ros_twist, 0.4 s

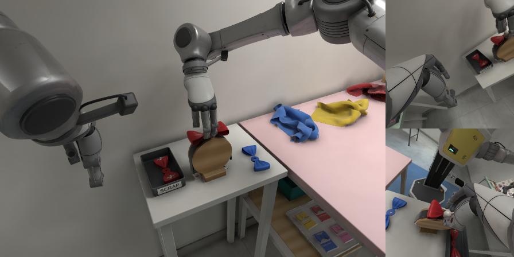R 600 -96 162, 0 0 -100, -92 38 0, 24, tips 15 30 134, 26 70 135, 7 71 135, -11 43 70. L 506 188 237, 0 0 -100, -100 7 0, 19, tips 16 -26 122, 17 -75 123, 7 -47 80, -11 -43 71. Base. Camera 145 166 520, 75 -36 -56, -48 -88 -7

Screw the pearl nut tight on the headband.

right_twist: {linear: {x: -0.003, y: -0.005, z: 0.037}, angular: {x: 0.00, y: 0.00, z: 0.00}}
right_gripper: {position: 0.023}
right_thumb: {thumb_x: 0.000, thumb_y: 0.000, thumb_z: 0.000}
right_index: {index_x: 0.000, index_y: 0.000, index_z: 0.000}
right_middle: {middle_x: 0.000, middle_y: 0.000, middle_z: 0.000}
right_ring: {ring_x: 0.000, ring_y: 0.000, ring_z: 0.000}
left_twist: {linear: {x: 0.000, y: 0.000, z: 0.000}, angular: {x: 0.00, y: 0.00, z: 0.00}}
left_gripper: {position: 0.019}
left_thumb: {thumb_x: 0.000, thumb_y: 0.000, thumb_z: 0.000}
left_index: {index_x: 0.000, index_y: 0.000, index_z: 0.000}
left_middle: {middle_x: 0.000, middle_y: 0.000, middle_z: 0.000}
left_ring: {ring_x: 0.000, ring_y: 0.000, ring_z: 0.000}
cmd_vel: {linear: {x: 0.000, y: 0.000}, angular: {z: 0.000}}
